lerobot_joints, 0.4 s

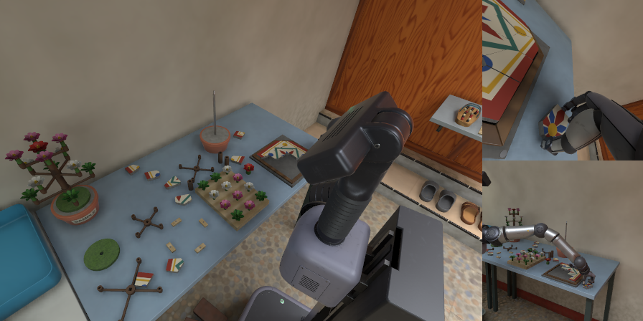R joints 141 68 -69 58 73 -41 -91, 188 -734 19, 0 0 -100, 75 -66 0, 34, tips 13 6 105, 13 70 106, 5 36 60, -8 34 53. Torso joints 725. Base. Camera 96 365 867, 33 -64 -69, -86 -50 5
{"j1.pos": 141.0, "j2.pos": 68.1, "j3.pos": -69.2, "j4.pos": 57.5, "j5.pos": 73.4, "j6.pos": -41.4, "j7.pos": -90.7, "grip.pos": 42, "thumb_x.pos": 12.6, "thumb_y.pos": 6.5, "thumb_z.pos": 104.6, "index_x.pos": 12.8, "index_y.pos": 69.6, "index_z.pos": 105.7, "middle_x.pos": 5.5, "middle_y.pos": 36.2, "middle_z.pos": 60.4, "ring_x.pos": -8.1, "ring_y.pos": 33.7, "ring_z.pos": 53.5, "t1.pos": 724.8, "forward.pos": 0.0, "left.pos": 0.0, "turn_left.pos": 0.0}

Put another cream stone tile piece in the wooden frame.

{"j1.pos": 140.5, "j2.pos": 52.0, "j3.pos": -71.8, "j4.pos": 76.6, "j5.pos": 83.7, "j6.pos": -29.4, "j7.pos": -80.1, "grip.pos": 23, "thumb_x.pos": 12.6, "thumb_y.pos": 22.5, "thumb_z.pos": 103.6, "index_x.pos": 13.8, "index_y.pos": 54.6, "index_z.pos": 103.7, "middle_x.pos": 5.5, "middle_y.pos": 36.2, "middle_z.pos": 57.4, "ring_x.pos": -8.1, "ring_y.pos": 33.7, "ring_z.pos": 50.7, "t1.pos": 725.7, "forward.pos": 0.1, "left.pos": 0.0, "turn_left.pos": 0.0}
